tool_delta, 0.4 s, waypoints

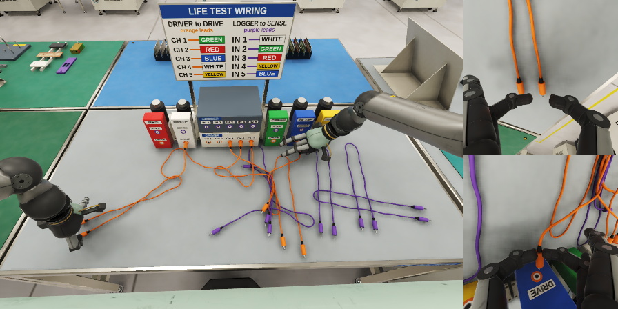R 267 663 508, -44 89 12, -89 -43 -15, 5, tips 0 -14 129, 23 77 145, 0 9 131, -23 77 145. L -471 660 196, -23 97 1, 37 9 -92, 23, tips 0 22 129, 23 -99 132, 0 -20 130, -23 -102 129. Base. Head -2 53. Camera 697, 0 80 60, 100 0 0

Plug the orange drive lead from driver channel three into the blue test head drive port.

R497499500500500502495t500516489i500501500m500475481r500500500 L500500500500500500501t500500500i500495495m500500500r500500501
